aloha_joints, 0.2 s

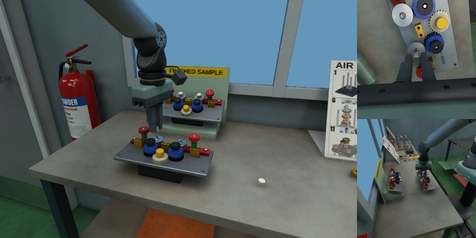R joints -44 40 -48 104 37 53 85, 544 77 113, 0 0 -100, -96 27 0, 15. Torso joints 506. Base. Camera 92 -137 345, 87 29 -39, 31 -95 -1
[-0.769, 0.705, -0.840, 1.813, 0.650, 0.923, 1.477, 0.13, 0.506, 0.000, 0.000, 0.000]

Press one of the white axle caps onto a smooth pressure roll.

[-0.756, 0.724, -0.818, 1.826, 0.670, 0.891, 1.461, 0.06, 0.506, 0.000, 0.000, 0.000]
